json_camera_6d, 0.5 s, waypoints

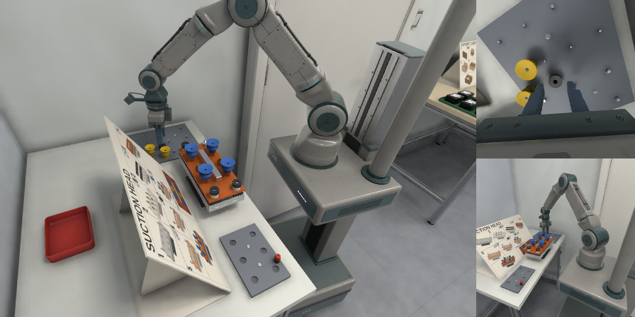R -277 -77 967, -7 78 63, -9 -63 77, 38. Base. Camera 621, 7 -77 -63
{"arm": {"position": [-0.277, -0.077, 0.967], "rotation": [-0.994, 0.004, -0.113, -0.090, -0.631, 0.771], "gripper": 0.038}, "base": [0.000, 0.000, 0.000]}

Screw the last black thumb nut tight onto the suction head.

{"arm": {"position": [-0.279, -0.053, 0.987], "rotation": [-0.994, 0.003, -0.111, -0.088, -0.631, 0.771], "gripper": 0.038}, "base": [0.000, 0.000, 0.000]}
